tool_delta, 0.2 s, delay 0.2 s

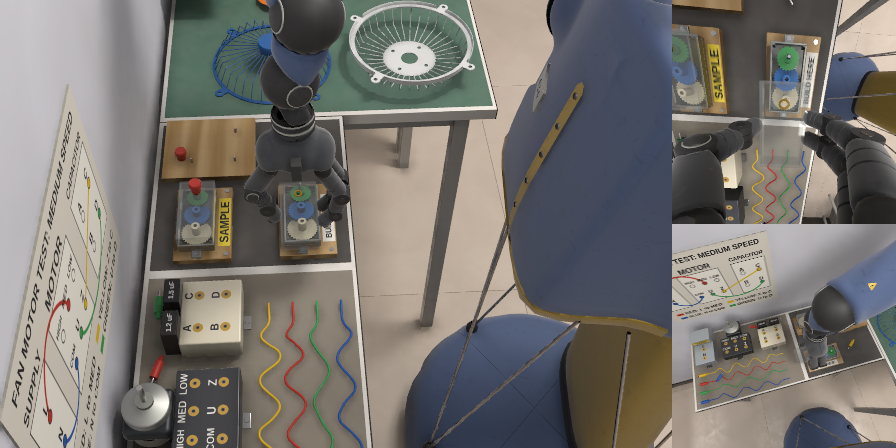R -50 990 805, 2 100 -1, 100 -2 6, 52, tips 0 -40 176, 15 35 178, -15 35 178. Base. Camera 1093, 0 79 62, 100 0 0

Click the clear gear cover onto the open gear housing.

R557500522500501500485t500525493i500482495m500482496
